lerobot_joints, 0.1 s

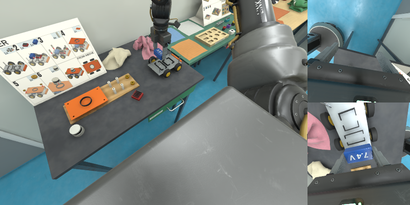R joints 120 41 -132 88 -70 23 44, 561 -409 917, -1 0 -100, -100 2 1, 69. L joints 135 52 -132 116 -74 21 -118, 450 400 962, 0 0 -100, 100 9 0, 110. Torso joints 643. Base. Head -36 58. Camera 107 -41 1325, 43 -31 -84, -58 -81 0
{"right_j1.pos": 119.8, "right_j2.pos": 40.9, "right_j3.pos": -131.9, "right_j4.pos": 87.9, "right_j5.pos": -69.6, "right_j6.pos": 23.0, "right_j7.pos": 44.2, "right_grip.pos": 63, "left_j1.pos": 134.7, "left_j2.pos": 52.2, "left_j3.pos": -132.3, "left_j4.pos": 116.3, "left_j5.pos": -74.4, "left_j6.pos": 21.1, "left_j7.pos": -117.9, "left_grip.pos": 100, "t1.pos": 643.4, "forward.pos": 0.0, "left.pos": 0.0, "turn_left.pos": 0.0, "pan.pos": -35.8, "tilt.pos": 57.6}

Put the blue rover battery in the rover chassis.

{"right_j1.pos": 117.0, "right_j2.pos": 41.1, "right_j3.pos": -132.4, "right_j4.pos": 83.8, "right_j5.pos": -68.2, "right_j6.pos": 22.2, "right_j7.pos": 38.7, "right_grip.pos": 54, "left_j1.pos": 134.7, "left_j2.pos": 52.2, "left_j3.pos": -132.3, "left_j4.pos": 116.3, "left_j5.pos": -74.5, "left_j6.pos": 21.1, "left_j7.pos": -117.9, "left_grip.pos": 100, "t1.pos": 643.0, "forward.pos": 0.0, "left.pos": 0.0, "turn_left.pos": 0.0, "pan.pos": -35.8, "tilt.pos": 57.6}
